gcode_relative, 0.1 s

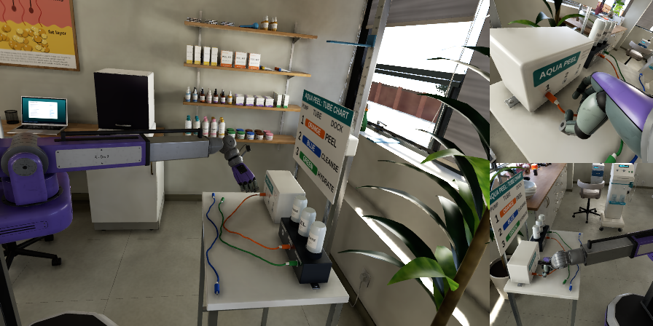R 831 -96 938, 36 -2 -93, -5 -100 0, 10, tips 17 27 104, 18 69 105, 6 36 87, -8 32 78, -19 32 71. Base. Camera 172 -1052 1523, 50 79 -37, 86 -50 9

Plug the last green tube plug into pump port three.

G91 G1 X-10.4 Y3.3 Z-0.1 A0.1 B-0.4 C4.0 S9.9
